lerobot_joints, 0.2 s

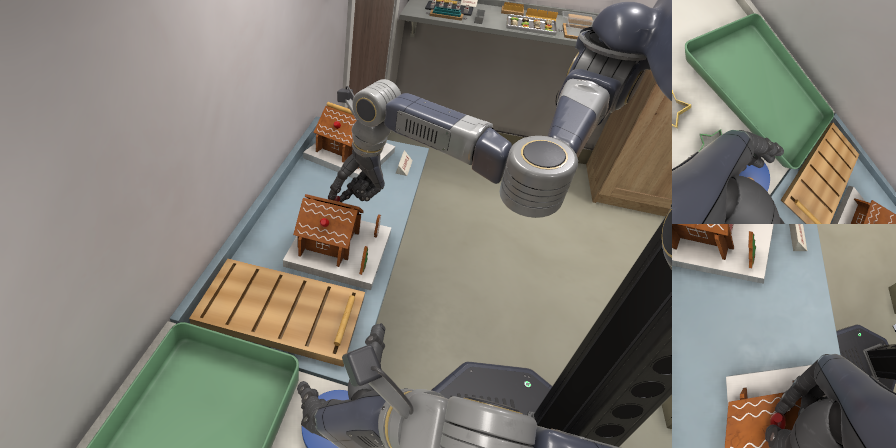R joints -55 79 90 89 -81 -82 111, 531 -158 110, 56 26 -78, -60 -53 -60, 6, tips 16 31 125, 16 58 126, 6 44 67, -10 42 60, -21 41 54. L joints 85 72 -78 91 105 -68 69, 490 315 225, 13 -92 -37, -66 -36 66, 96, tips 15 12 123, 21 -106 124, 4 -106 125, -13 -107 122, -28 -104 102. Torso joints 575. Base. Camera 492 633 722, 4 -75 -66, -99 -10 5
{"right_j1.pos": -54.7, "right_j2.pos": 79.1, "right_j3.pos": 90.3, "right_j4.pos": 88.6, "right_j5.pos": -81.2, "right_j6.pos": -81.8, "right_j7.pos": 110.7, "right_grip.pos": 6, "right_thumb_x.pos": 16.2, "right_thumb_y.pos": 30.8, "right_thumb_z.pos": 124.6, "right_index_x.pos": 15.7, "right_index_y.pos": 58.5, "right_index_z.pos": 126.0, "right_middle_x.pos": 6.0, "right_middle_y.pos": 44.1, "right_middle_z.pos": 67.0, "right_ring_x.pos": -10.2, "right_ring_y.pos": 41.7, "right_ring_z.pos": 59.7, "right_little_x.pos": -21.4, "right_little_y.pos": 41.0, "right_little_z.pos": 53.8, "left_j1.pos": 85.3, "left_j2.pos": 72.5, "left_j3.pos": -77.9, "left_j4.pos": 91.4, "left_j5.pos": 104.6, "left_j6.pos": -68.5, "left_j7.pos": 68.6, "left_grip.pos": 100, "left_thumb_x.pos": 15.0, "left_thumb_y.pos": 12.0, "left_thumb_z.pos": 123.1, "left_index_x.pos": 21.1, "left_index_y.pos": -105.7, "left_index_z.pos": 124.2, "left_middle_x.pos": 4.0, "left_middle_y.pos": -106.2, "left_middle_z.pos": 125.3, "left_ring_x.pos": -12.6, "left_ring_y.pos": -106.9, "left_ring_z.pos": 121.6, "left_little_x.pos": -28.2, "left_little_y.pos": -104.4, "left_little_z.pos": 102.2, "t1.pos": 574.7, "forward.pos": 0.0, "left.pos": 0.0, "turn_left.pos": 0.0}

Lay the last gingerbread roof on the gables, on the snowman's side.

{"right_j1.pos": -54.6, "right_j2.pos": 79.1, "right_j3.pos": 90.3, "right_j4.pos": 88.7, "right_j5.pos": -81.2, "right_j6.pos": -81.8, "right_j7.pos": 110.7, "right_grip.pos": 3, "right_thumb_x.pos": 17.2, "right_thumb_y.pos": 30.8, "right_thumb_z.pos": 124.6, "right_index_x.pos": 15.7, "right_index_y.pos": 57.5, "right_index_z.pos": 126.0, "right_middle_x.pos": 5.9, "right_middle_y.pos": 43.9, "right_middle_z.pos": 66.6, "right_ring_x.pos": -10.4, "right_ring_y.pos": 42.0, "right_ring_z.pos": 59.8, "right_little_x.pos": -20.6, "right_little_y.pos": 40.9, "right_little_z.pos": 52.9, "left_j1.pos": 85.3, "left_j2.pos": 72.5, "left_j3.pos": -77.9, "left_j4.pos": 91.4, "left_j5.pos": 104.6, "left_j6.pos": -68.5, "left_j7.pos": 68.6, "left_grip.pos": 100, "left_thumb_x.pos": 15.0, "left_thumb_y.pos": 12.0, "left_thumb_z.pos": 123.1, "left_index_x.pos": 21.1, "left_index_y.pos": -105.7, "left_index_z.pos": 124.2, "left_middle_x.pos": 4.0, "left_middle_y.pos": -106.2, "left_middle_z.pos": 125.3, "left_ring_x.pos": -12.6, "left_ring_y.pos": -106.9, "left_ring_z.pos": 121.6, "left_little_x.pos": -28.2, "left_little_y.pos": -104.4, "left_little_z.pos": 102.2, "t1.pos": 574.7, "forward.pos": 0.0, "left.pos": 0.0, "turn_left.pos": 0.0}
